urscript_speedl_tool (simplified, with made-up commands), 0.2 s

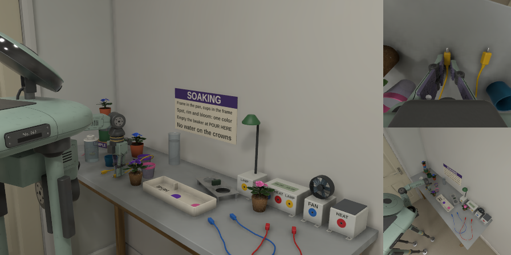R -337 579 1559, 0 100 0, -81 -1 59, 13. Base. Camera 603, 0 23 97, 100 0 0

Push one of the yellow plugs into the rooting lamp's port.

speedl(in_tool([-0.002, 0.000, -0.131, 0.00, 0.00, 0.33]), a=5)
rq_move(254)
set_base([0.000, 0.000, 0.00])
